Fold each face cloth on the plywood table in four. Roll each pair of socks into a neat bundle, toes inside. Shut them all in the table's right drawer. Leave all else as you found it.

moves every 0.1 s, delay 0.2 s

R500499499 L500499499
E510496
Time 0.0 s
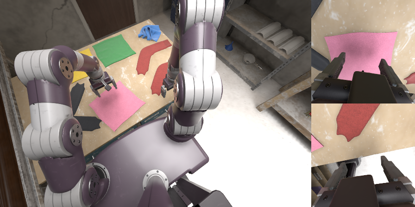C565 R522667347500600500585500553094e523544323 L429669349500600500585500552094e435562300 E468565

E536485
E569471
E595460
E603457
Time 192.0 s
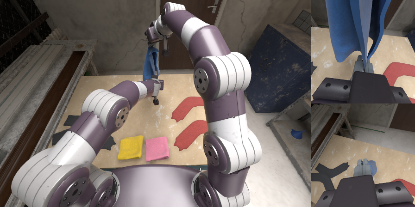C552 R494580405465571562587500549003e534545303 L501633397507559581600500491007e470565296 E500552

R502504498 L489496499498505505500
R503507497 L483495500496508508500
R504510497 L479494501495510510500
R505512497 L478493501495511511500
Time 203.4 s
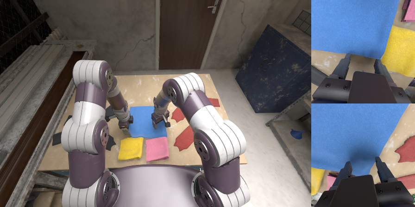C552 R507684354500600500582500557066e523569317 L457684346500600500500500400066e456561322 E500552

R501495505500485500500 L500494501
R502498505500485500500 L501498502
R502499504500485500500 L502499504
R502499504500485500500 L502499506
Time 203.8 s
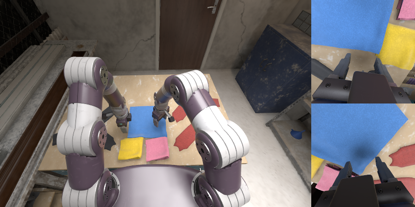C552 R508679356500600500567500574066e524566316 L456678346500600500500500400066e455556319 E500552

R502500505500484500500 L503500508
R501500506500484500500 L505501510
R501500506500485500500 L506501512
R502501506500485500500 L506501513
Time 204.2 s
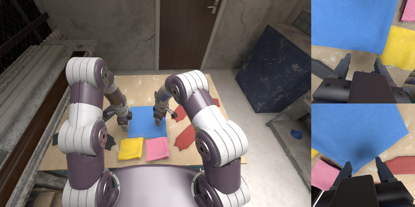C552 R509679358500600500548500588066e524567317 L457678349500600500500500400066e456557320 E500552

R502501506500485500500 L508502515
R501501507501485501500 L509503517
R501503507501484501500 L510504519
R502503507500485500500 L511504520
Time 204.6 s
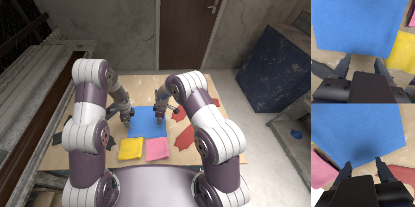C552 R509680361500600499526500597066e525569319 L460679355500600500500500400066e457560322 E500552

R502502506500488500500 L510504517
R501502504500492500500 L507503512
R500500502501496500500 L504501505
hold
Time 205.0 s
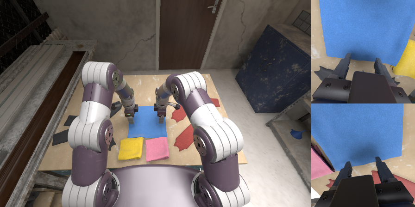C552 R510682364500600499505501600066e525571321 L464681363500600500500500400066e460565326 E500552

hold
R500499499500500500500
hold
R500500499 L500500500
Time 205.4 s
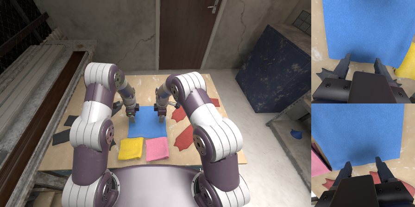C552 R510682365500600500501500600066e525572321 L465682365500600500500500400066e460566326 E500552

R501503499 L500503499
R501507499500499500500 L500506498500499500500
R500511500 L501510498
R500513500500499500500 L501513498500499500500
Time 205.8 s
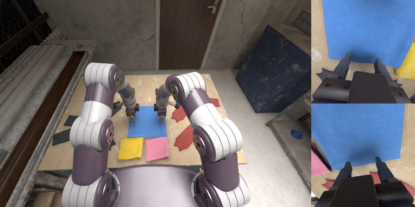C552 R510682365500600500501500600066e525572321 L465682365500600500500500400066e460567327 E500552

R500512500500499500500 L500513498500499500500
R500511499500499500500 L500511498
R500510499 L500510498
R501509499 L500509498
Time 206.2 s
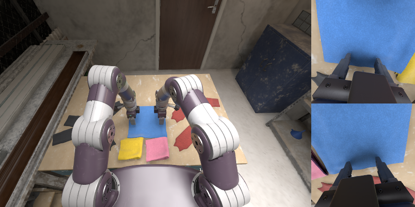C552 R510688365500600499499501600066e524576323 L465688365500600500501500400066e461571329 E500552

R501506499 L500506499
R500504499 L501504500
R500503499
hold
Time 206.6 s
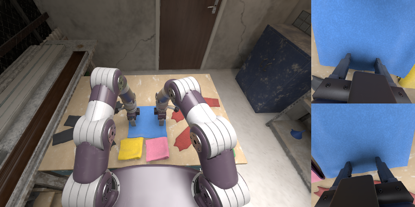C552 R510692366500600500498500600066e524579324 L465691364500600500502500400066e461573330 E500552

hold
R500502499500500500490 L500503499500500500490
R500502499500500500490 L500503499500500500490
R500502498500500500493 L500503500500500500490
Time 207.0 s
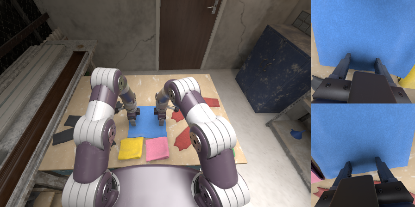C552 R510692366500600500498500600066e524580325 L465692365500600500502500400066e461574331 E500552

L500503499500500499493
hold
R501502499499500500500 L500503499500500500497
hold
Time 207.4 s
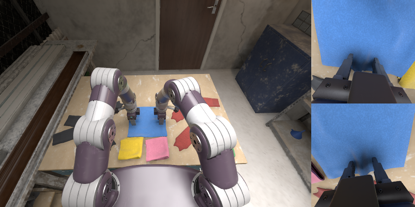C552 R509692366500600501498499600049e523580325 L465692365500600500502500400050e461574331 E500552

hold
R501502498500500500490 L500503498500500500490
R501502498500500500490 L500503498500500500490
R500502499500500500493 L500503498499500500495
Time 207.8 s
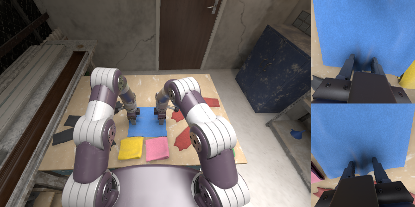C552 R510692366500600500498500600049e524580325 L465692365500600500502500400047e461574331 E500552

hold
L500504499500500500497
hold
hold
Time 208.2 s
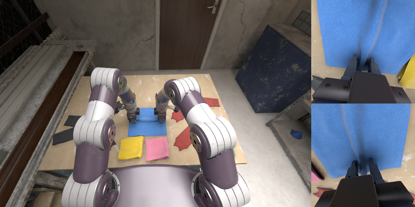C552 R510692366500600500498500600032e524580325 L465692365500600500502500400033e461574331 E500552

hold
R500502499499500500490 L500503499500500500490
R500502499499500500490 L500503499500500500490
R501502498500500500494 L500503498500500500495
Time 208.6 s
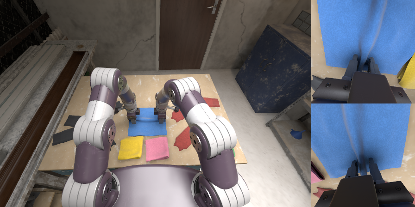C552 R509692366500600500498500600032e524580325 L465692365500600500502500400031e461574331 E500552

hold
R500502499500500500497
hold
hold
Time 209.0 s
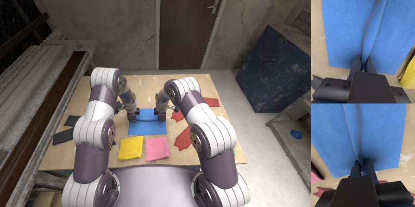C552 R510692366500600500498500600017e524580325 L465692365500600501502501400017e461574331 E500552

hold
R500502498500500500493 L500503498499500500492
R500502498500500500493 L500503498499500500492
L500504498499500500492
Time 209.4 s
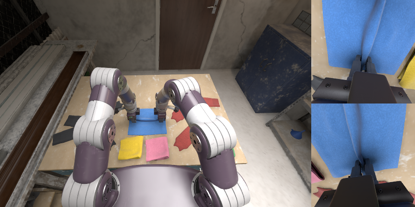C552 R509692366500600500498500600008e524580325 L465692365500600501502501400017e461574331 E500552

R501502499 L500504499500500500495
L500503499500500500495
hold
hold
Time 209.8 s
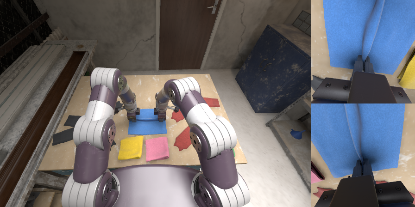C552 R510692366500600501498499600008e524580325 L465692365500600500502500400008e461574331 E500552

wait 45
R500498499 L500499498
R500492499 L500493498
R501485499 L500486499
R501478499 L500479499
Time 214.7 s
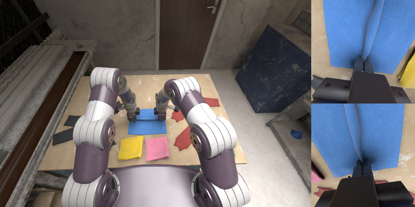C552 R510691366500600500498500600007e524579324 L465691365500600500502500400008e461573330 E500552

R500477498 L500477498
R500477499 L500477499
R500477500 L501477501501500500500
R501477502501501500500 L501477503
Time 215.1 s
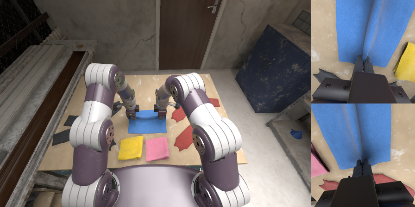C552 R510683365500600501498499600007e525573322 L465682364500600500501500400007e460567327 E500552

R500477504502501500500 L500476505502500500500
R500477507502500500500 L500476507502501500500
R500479508502500500500 L500479509502501500500
R500483510502501500500 L500483512502500500500
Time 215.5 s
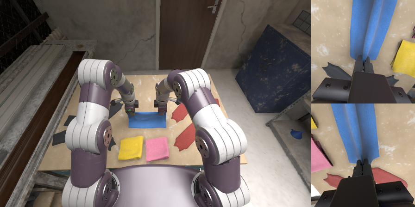C552 R510673367500600503499497600007e526567318 L465672366500600503501503400007e460561322 E500552

R500488512503501500500 L500488513502500500500
R501491514503500500500 L500491515503501500500
R501493517503500500500 L500493519503501500500
R501494520503501500500 L500494522503500500500
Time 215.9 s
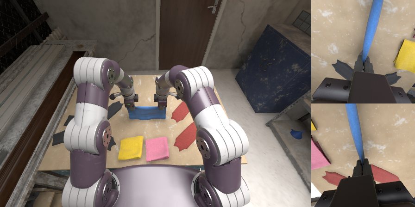C552 R510666372500600506500494600007e527564317 L465666372501600506500506400007e459558320 E500552

R501496519 L500497519
R501499514502500500500 L500498514502500500500
R500499507 L500499507
hold
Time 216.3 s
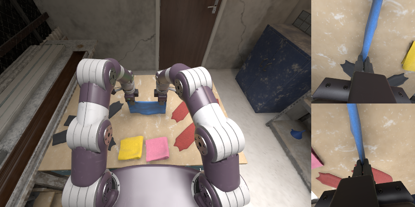C552 R510664380500600509501491600007e527566320 L465664380501600509500509400006e459561322 E500552

hold
hold
L500499499
hold
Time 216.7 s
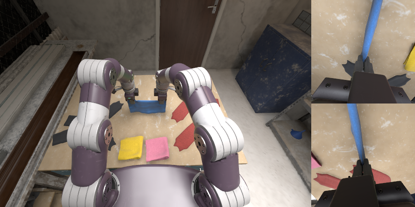C552 R510664382500599510500490599007e527567320 L465664382501599510500510401006e459561323 E500552

hold
hold
hold
hold
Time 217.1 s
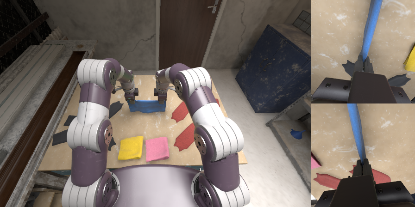C552 R510664382500599510500490599007e527567320 L465664382501599510500510401006e459561323 E500552

hold
hold
hold
hold
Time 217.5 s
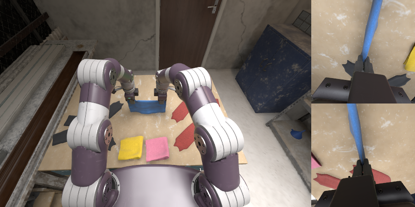C552 R510664382500599510500490599007e527567320 L465664382501599510500510401006e459561323 E500552

hold
hold
hold
hold
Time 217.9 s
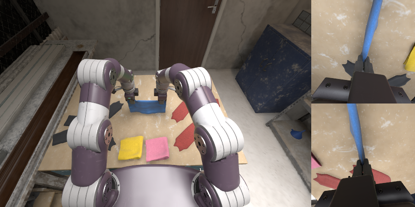C552 R510664382500599510500490599007e527567320 L465664382501599510500510401006e459561323 E500552

hold
R501502497 L500502496
R501506494 L500506494
R500509490 L500509491
